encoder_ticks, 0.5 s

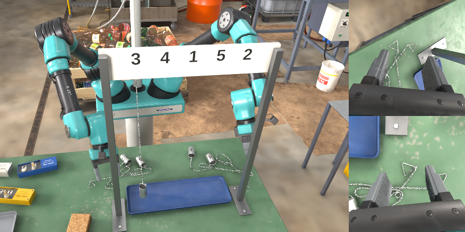R joints 4 39 95 145 -18 11, 712 -206 48, 50 9 -86, 18 -98 0, 60. L joints 8 36 84 137 -30 74, 745 332 116, 53 14 -84, 73 -58 36, 60. Camera 1525 -184 910, -78 21 -60, 23 97 4
2094,2494,3124,3701,1842,2172,60,2143,2453,2999,3604,1709,2893,60

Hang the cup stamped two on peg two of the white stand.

2094,2494,3123,3702,1842,2171,60,2176,2511,2977,3698,1682,2876,60
